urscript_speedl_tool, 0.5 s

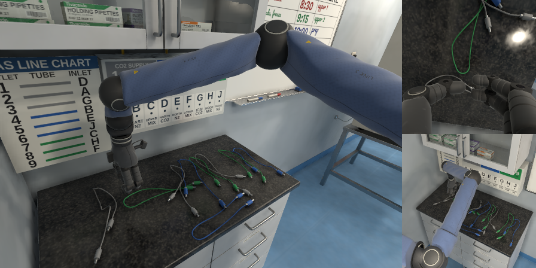R -228 522 558, -1 100 0, 67 1 -74, 10, tips 0 -18 156, 15 15 159, -15 14 159. Base. Camera 644, 3 47 88, 100 -7 0

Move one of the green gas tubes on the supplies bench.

speedl(in_tool([0.047, 0.003, 0.117, -0.01, 0.02, -0.02]), a=5)
rq_move(232)
set_thumb([0.000, -0.010, 0.008])
set_index([0.000, 0.012, 0.007])
set_middle([0.000, 0.010, 0.007])
set_base([0.000, 0.000, 0.000])
